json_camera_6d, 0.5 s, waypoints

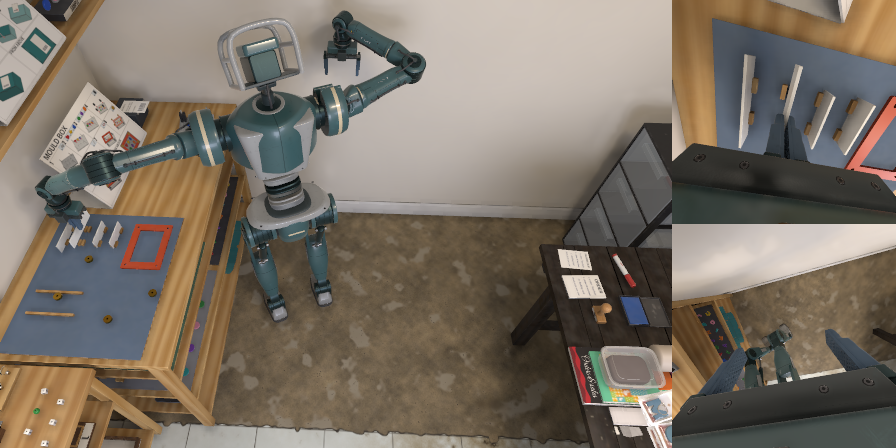R 23 -602 1813, -1 58 81, 100 5 -3, 110. L -920 7 1638, -1 59 80, 100 5 -3, 3. Base. Camera 1402, 0 -59 -81
{"right": {"position": [0.023, -0.602, 1.813], "rotation": [0.055, -0.813, 0.580, 0.998, 0.049, -0.025], "gripper": 0.110}, "left": {"position": [-0.920, 0.007, 1.638], "rotation": [0.062, -0.802, 0.594, 0.998, 0.054, -0.031], "gripper": 0.003}, "base": [0.000, 0.000, 0.000]}

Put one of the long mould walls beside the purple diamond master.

{"right": {"position": [0.023, -0.602, 1.813], "rotation": [0.048, -0.811, 0.583, 0.999, 0.041, -0.025], "gripper": 0.110}, "left": {"position": [-0.867, -0.097, 1.637], "rotation": [0.444, -0.723, 0.530, 0.896, 0.360, -0.260], "gripper": 0.000}, "base": [-0.001, 0.000, 0.000]}
